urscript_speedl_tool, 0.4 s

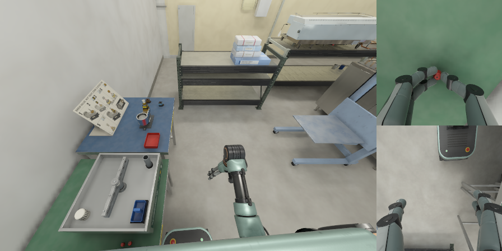R 192 707 278, 0 100 0, -100 0 -7, 126, tips 0 -75 146, 12 74 147, -12 74 147. L -671 870 -194, -1 100 -2, -93 -1 -36, 5, tips 0 11 144, 12 -12 146, -12 -12 146. Base. Camera 1661, 0 74 68, 100 0 0

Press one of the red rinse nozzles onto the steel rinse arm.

speedl(in_tool([0.001, 0.000, 0.000, 0.00, 0.00, 0.00]), a=5) # right
rq_move(0) # right
set_thumb([0.000, 0.000, 0.000]) # right
set_index([0.000, 0.000, 0.000]) # right
set_middle([0.000, 0.000, 0.000]) # right
speedl(in_tool([-0.052, -0.115, -0.059, -0.12, 0.16, -0.37]), a=5) # left
rq_move(255) # left
set_thumb([0.000, -0.008, -0.005]) # left
set_index([0.000, 0.006, -0.004]) # left
set_middle([0.000, 0.008, -0.004]) # left
set_base([0.000, 0.000, 0.000])
